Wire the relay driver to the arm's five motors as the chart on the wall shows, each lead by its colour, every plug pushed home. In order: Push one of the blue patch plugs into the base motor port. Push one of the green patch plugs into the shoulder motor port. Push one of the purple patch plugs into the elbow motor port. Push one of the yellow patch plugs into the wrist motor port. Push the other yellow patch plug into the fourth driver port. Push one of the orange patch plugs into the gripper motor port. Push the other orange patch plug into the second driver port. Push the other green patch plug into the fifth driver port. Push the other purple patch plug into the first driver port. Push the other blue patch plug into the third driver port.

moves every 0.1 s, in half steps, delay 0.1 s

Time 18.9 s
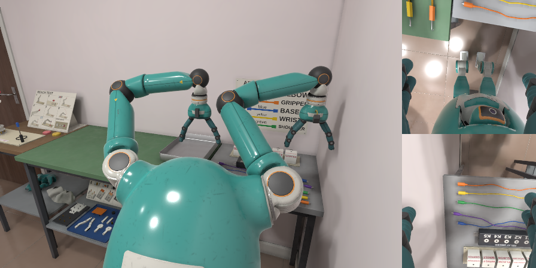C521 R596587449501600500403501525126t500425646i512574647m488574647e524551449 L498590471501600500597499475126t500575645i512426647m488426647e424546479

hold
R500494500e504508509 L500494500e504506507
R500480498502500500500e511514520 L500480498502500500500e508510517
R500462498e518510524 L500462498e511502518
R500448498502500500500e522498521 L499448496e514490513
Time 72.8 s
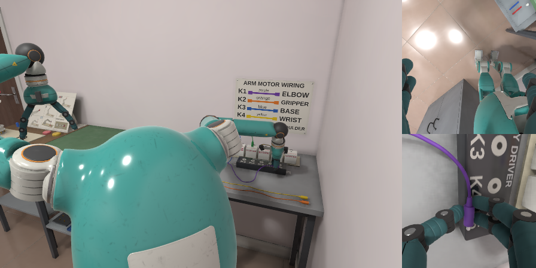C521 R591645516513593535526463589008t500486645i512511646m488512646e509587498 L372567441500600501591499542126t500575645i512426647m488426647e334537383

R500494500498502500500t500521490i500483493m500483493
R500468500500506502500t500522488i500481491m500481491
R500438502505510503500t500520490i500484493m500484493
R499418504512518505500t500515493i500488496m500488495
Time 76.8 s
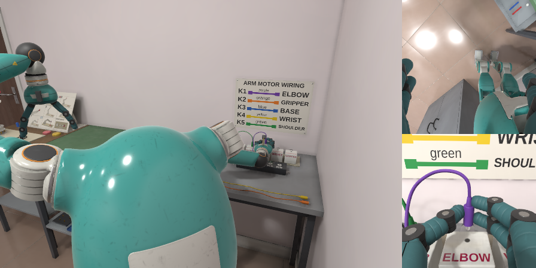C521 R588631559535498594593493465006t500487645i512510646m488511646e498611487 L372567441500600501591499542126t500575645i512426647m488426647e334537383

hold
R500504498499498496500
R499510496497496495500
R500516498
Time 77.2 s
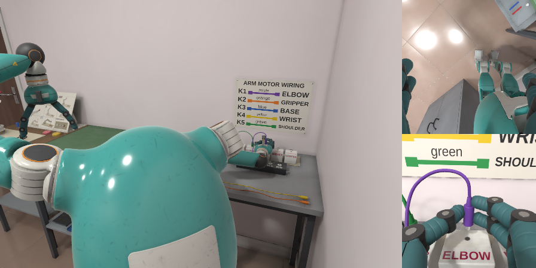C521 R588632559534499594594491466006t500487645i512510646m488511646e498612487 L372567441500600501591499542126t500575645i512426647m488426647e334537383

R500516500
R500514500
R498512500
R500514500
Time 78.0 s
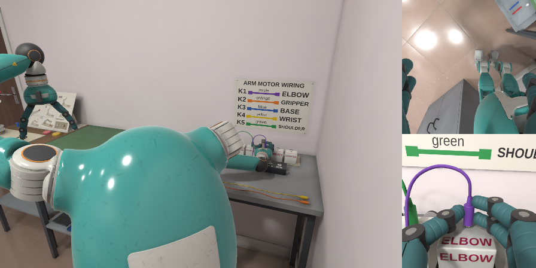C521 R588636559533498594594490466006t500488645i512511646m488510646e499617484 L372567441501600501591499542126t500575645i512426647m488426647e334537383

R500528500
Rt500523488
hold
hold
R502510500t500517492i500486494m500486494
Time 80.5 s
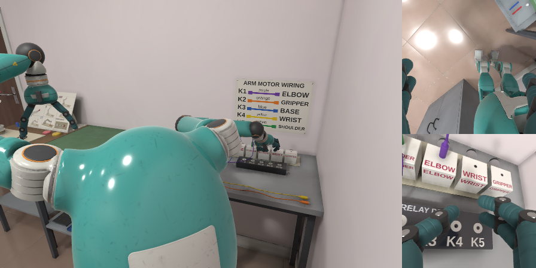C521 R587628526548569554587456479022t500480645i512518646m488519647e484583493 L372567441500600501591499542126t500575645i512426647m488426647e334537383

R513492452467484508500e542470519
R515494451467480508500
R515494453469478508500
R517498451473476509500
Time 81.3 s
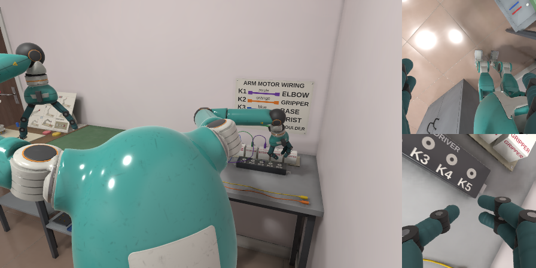C521 R594627504524592532590466528022t500480645i512519646m488519647e506579499 L372567441500600501591499542126t500575645i512426647m488426647e334537383

R521506450481470507500
R520508448481468507500
R520510446481468507500
R521510443483468506500
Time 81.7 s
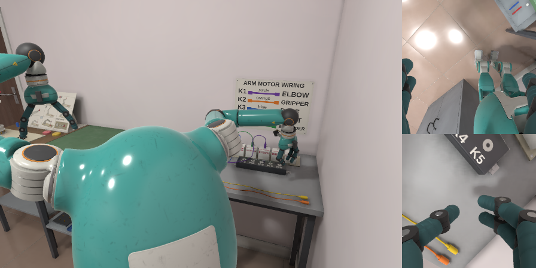C521 R598628493514597522582476552022t500480645i512519646m488519647e518582499 L372567441500600501591499542126t500575645i512426647m488426647e334537383

R521512443483466504500e552512493
R523516441484466504500e550506494
R522520439485466506500e548492494
R524524439485466506500e549498490
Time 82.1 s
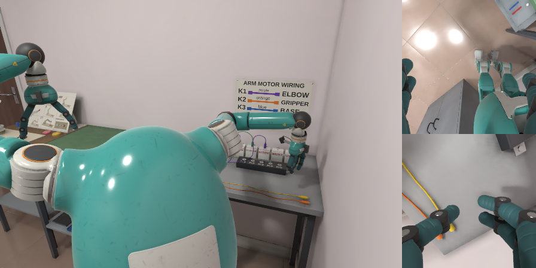C521 R602632480506599513567487573022t500480645i512519646m488519647e529583498 L372567441500600501591499542126t500575645i512426647m488426647e334538383

R524528439486466503500e546514487
R523536441486466503500
R520540448486466503500
R514544466490472502500
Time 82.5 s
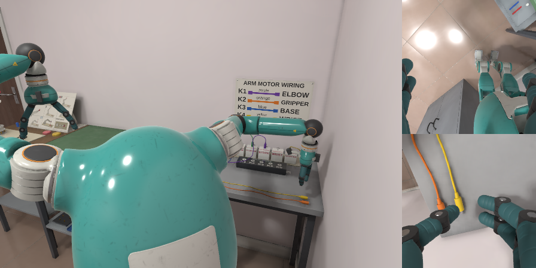C521 R607639467501600503546497589022t500480645i512519646m488519647e538587495 L372567441500600501591499542126t500575645i512426647m488426647e334537383

R506544482494480501500
R501528494496490501500
R500510498
R500502500
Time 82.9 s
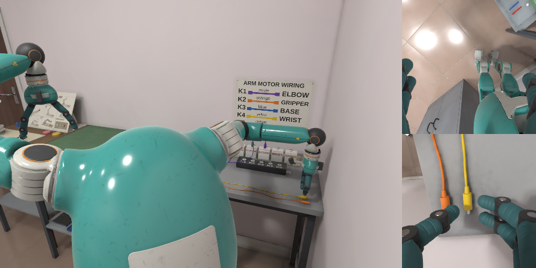C521 R608645465500600500537500593022t500480645i512519646m488519647e539591494 L372567441500600501591499542126t500575645i512426647m488426647e334537383

hold
R500502500
R496516499
R493532498500498498500
R496534499
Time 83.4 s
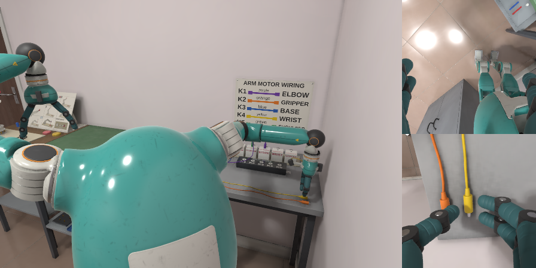C521 R607649464500600500537500593022t500480645i512519646m488519647e538593494 L372567441500600501591499542126t500575645i512426647m488426647e334537383

R498526500500500500500
R498520500
R500516500
hold
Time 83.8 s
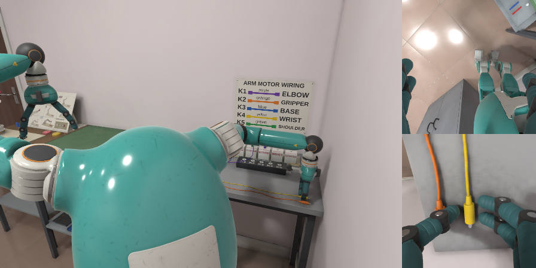C521 R607653465500600500537500593022t500480645i512518646m488519646e538595493 L372567441500600501591499542126t500575645i512426647m488426647e334537383

Rt500500501
hold
Rt500503500i500498500m500498500
R500508500t500507498i500495499m500495499
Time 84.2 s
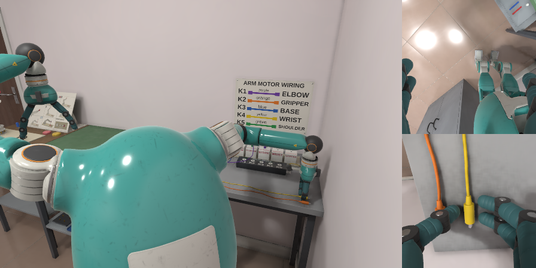C521 R607653464500600500537500593021t500481645i512518646m488519646e538595493 L372567441500600501591499542126t500575645i512426647m488426647e334537383

Rt500514495i500489497m500489497
Rt500521490i500483494m500483494
Rt500519490i500483493m500483493
Rt500517491m500485494
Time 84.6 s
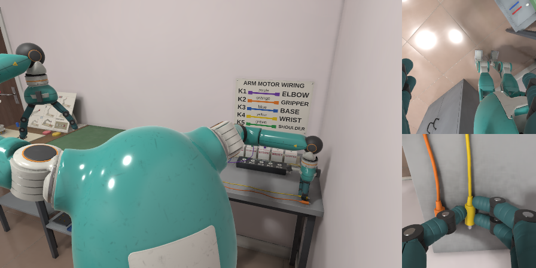C521 R607653465500600500537500593005t500490642i512511644m488512644e538595493 L372567441500600501591499542126t500575645i512426647m488426647e334537383

Rt500517492
hold
Rt500515493i500487495m500487495
R500502498t500507497i500494498m500494498
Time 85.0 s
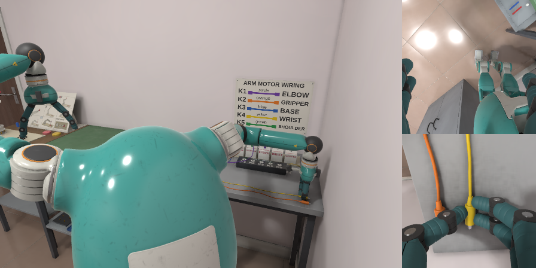C521 R607653465500600500537500593005t500490642i512511644m488512644e538595493 L372567441500600501591499542126t500575645i512426647m488426647e334537383

R500496498t500499500i500501500m500501500
R500494500t500498500i500502500m500502500
R500494500t500497500i500503500m500503500
R502496500t500497500i500503500m500503500
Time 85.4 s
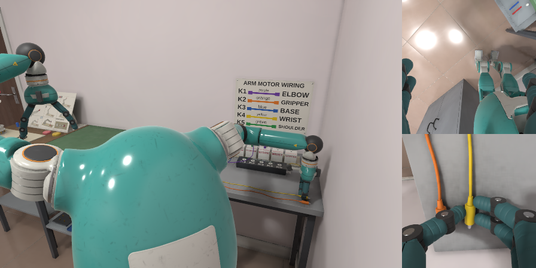C521 R607653464500600500537500593010t500487643i512514645m488514645e538595493 L372567441500600501591499542126t500575645i512426647m488426647e334537383

Rt500497500i500504500m500503500
R502504500t500494501i500505501m500504501
R500512500t500494502i500505501m500505501
R500510500t500494502i500504501
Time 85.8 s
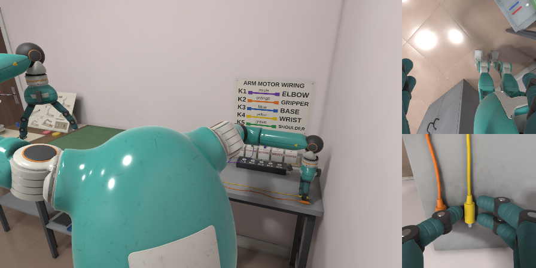C521 R607653464500600500537500593019t500482644i512518645m488518645e538595493 L372567441500600501591499542126t500575645i512426647m488426647e334537383

Rt500496502i500504502m500504502
R500506500t500495502i500504502m500504502
Rt500494502i500505502m500504502
Rm500505502
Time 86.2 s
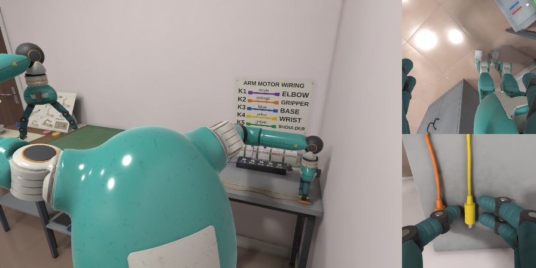C521 R607653464500600500537500593021t500480644i512519646m488519646e538595493 L372567441500600501591499542126t500575645i512426647m488426647e334537383

Rt500502501i500498501m500498501
Ri500497501m500497501
Rt500504501i500496501
Rt500505500i500495500m500495500
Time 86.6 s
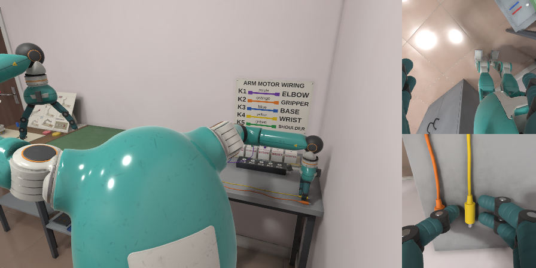C521 R607653464500600500537500593020t500481646i512518647m488518647e538595493 L372567441500600501591499542126t500575645i512426647m488426647e334537383

Rt500505500i500495500m500495500
Rt500506500i500495500m500495500
Ri500495500m500495500
Rt500505500i500495500m500495500
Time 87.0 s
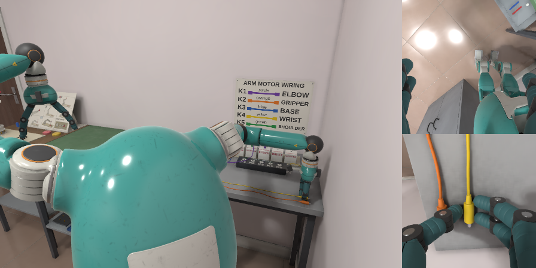C521 R607653464500600499537500593011t500485646i512512647m488513647e538595493 L372567441500600501591499542126t500575645i512426647m488426647e334537383

Rt500503500i500495500m500495500
Rt500505498i500497499m500498499
Rt500515494i500490496m500491496
Rt500523488i500484492m500485492
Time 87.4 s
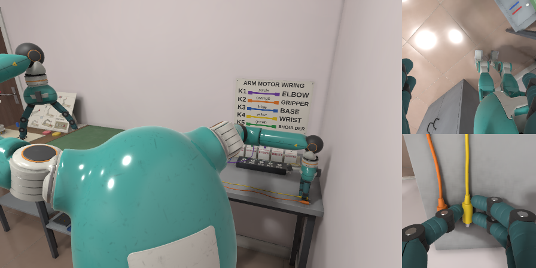C521 R607653464500600499537500593007t500486646i512510647m488510646e538595493 L372567441500600501591499542126t500575645i512426647m488426647e334537383

Rt500525486i500482491m500482491
Rt500524487i500481491m500482491
hold
hold
R499482502502500500500
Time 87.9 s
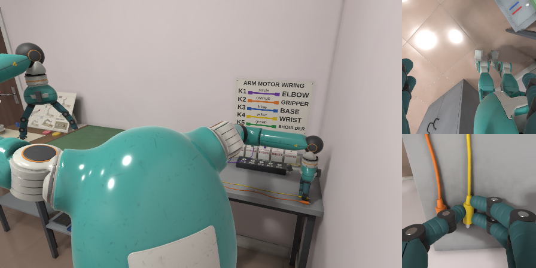C521 R607653464500600500537500593005t500488645i512510646m488510646e538595493 L372567441500600501591499542126t500575645i512426647m488426647e334537383

R498456509503502497500
R491438531506504492500t500521490i500483492m500484493
R479440559512506491500t500516493i500487494m500487495
R472456581517502492500
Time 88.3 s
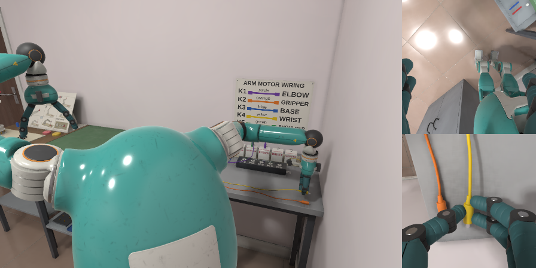C521 R606644469504600504539495592005t500488645i512510646m488510646e533589496 L372567441500600501591499542126t500575645i512426647m488426647e334537383

R471472592517496494500
R470482596517488496500t500517492
R470486596520484497500
R469490594520484499500e461472508
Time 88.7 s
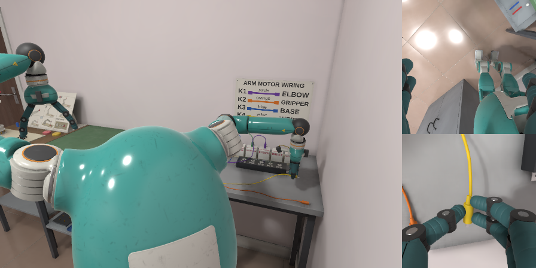C521 R600638489507598517534482592005t500488645i512510646m488510646e522584499 L372567441500600501591499542126t500575645i512426647m488426647e334537383

R469492594520484497500e462474505
R471498592517488494500
R471510583514494490500
R479526557510498491500
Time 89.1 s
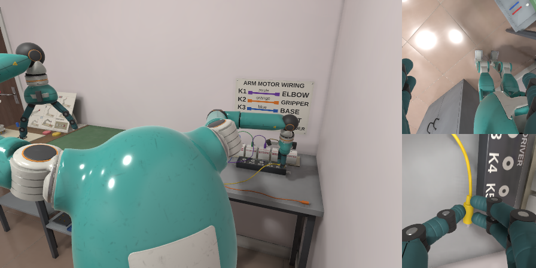C521 R593637509508595530524469592005t500488645i512510646m488510646e512581499 L372567441500600501591499542126t500575645i512426647m488426647e334537383

R490538527506500492500
R498534507503502495500
R500520500
R500512498
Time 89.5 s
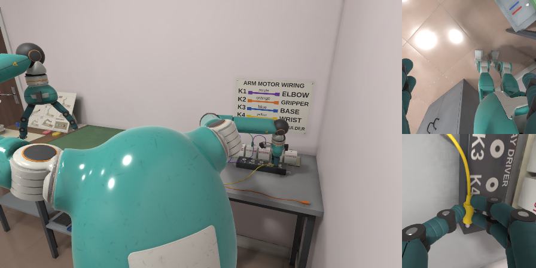C521 R591643515512593534523464590005t500488645i512510646m488510646e509585499 L372567441500600501591499542126t500575645i512426647m488426647e334537383

R500510500
R500506500
R500504500t500518492i500486494m500486494
Rt500520490i500484492m500484492
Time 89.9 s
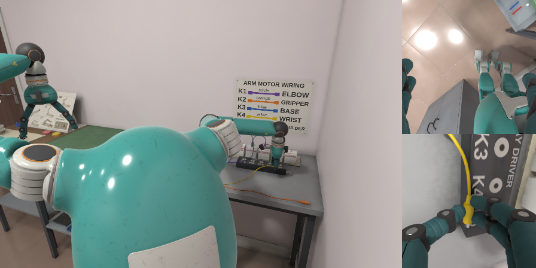C521 R591644515513593534523463590005t500488645i512510646m488510646e509586498 L372567441500600501591499542126t500575645i512426647m488426647e334537383

Rt500522488i500482491m500482491
Rt500521489i500483492
Rt500516492i500487494m500487494
Rt500512495i500490496m500490496
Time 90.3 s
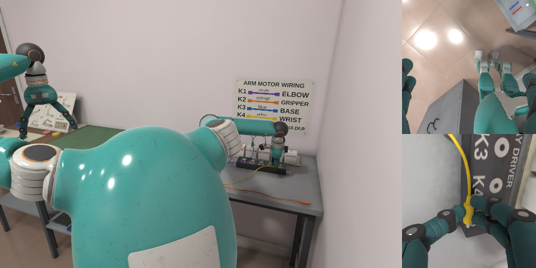C521 R591644515513593534523463590005t500488645i512510646m488510646e509586498 L372567441500600501591499542126t500575645i512426647m488426647e334537383

R500506502t500509497i500492497m500492497
R500510502t500507497i500493497m500493497
R501514504t500506498i500494498m500494498
R501518506i500495498m500495498
